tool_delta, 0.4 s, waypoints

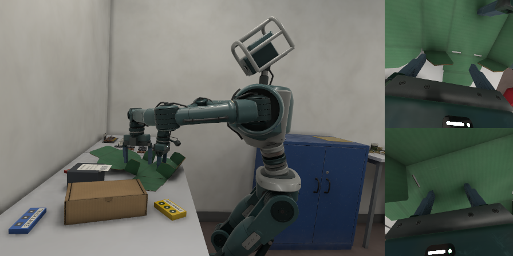R -131 364 1232, 0 100 0, -20 0 -98, 72. L -224 305 1088, 9 100 -1, 97 -9 -22, 105. Base. Camera 379, 1 12 99, 100 -8 0

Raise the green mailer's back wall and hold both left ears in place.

R500498516499500501501 L500537492488500501498 B500500500
